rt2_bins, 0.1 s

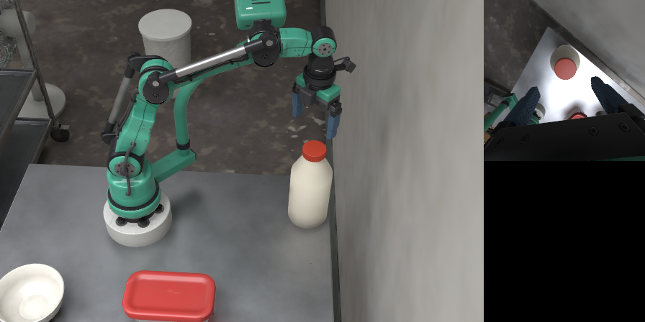R 229 285 282, 0 0 -100, 100 4 0, 76. Camera 783 -375 1050, -53 45 -72, 66 75 -1

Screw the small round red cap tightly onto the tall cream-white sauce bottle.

1 128 128 128 128 128 128 0
